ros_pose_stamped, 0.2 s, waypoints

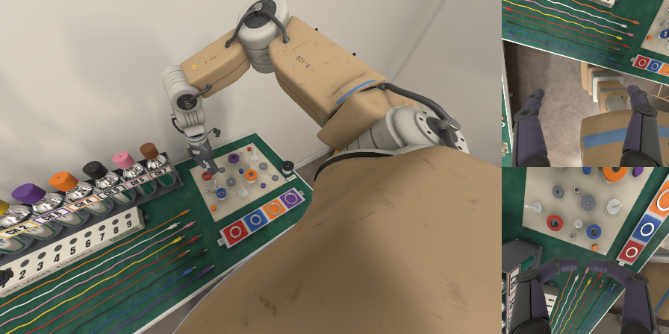R 432 -242 186, -1 0 -100, -100 -2 1, 14, tips 0 -18 129, 0 13 128. L 294 183 448, 0 0 -100, 0 -100 0, 126, tips 0 75 146, 0 -74 147. Base. Head -49 51. Camera 68 -58 665, 41 -48 -77, -76 -65 0
right_pose: {position: {x: 0.4317, y: -0.2417, z: 0.1863}, orientation: {x: 0.715, y: -0.699, z: -0.003, w: 0.002}}
right_gripper: {position: 0.0140}
right_thumb: {thumb_x: 0.0000, thumb_y: -0.0180, thumb_z: 0.1288}
right_index: {index_x: 0.0000, index_y: 0.0126, index_z: 0.1283}
left_pose: {position: {x: 0.2944, y: 0.1834, z: 0.4480}, orientation: {x: 1.000, y: 0.000, z: -0.001, w: 0.000}}
left_gripper: {position: 0.1261}
left_thumb: {thumb_x: 0.0000, thumb_y: 0.0746, thumb_z: 0.1460}
left_index: {index_x: 0.0000, index_y: -0.0740, index_z: 0.1466}
base: {forward: 0.0000, left: 0.0000, turn_left: 0.000}
head: {pan: -0.861, tilt: 0.883}

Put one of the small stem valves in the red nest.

right_pose: {position: {x: 0.4492, y: -0.2685, z: 0.1227}, orientation: {x: 0.818, y: -0.575, z: -0.002, w: 0.000}}
right_gripper: {position: 0.0207}
right_thumb: {thumb_x: 0.0000, thumb_y: -0.0187, thumb_z: 0.1302}
right_index: {index_x: 0.0000, index_y: 0.0185, index_z: 0.1308}
left_pose: {position: {x: 0.2944, y: 0.1837, z: 0.4479}, orientation: {x: 1.000, y: 0.000, z: 0.000, w: 0.000}}
head: {pan: -0.860, tilt: 0.882}
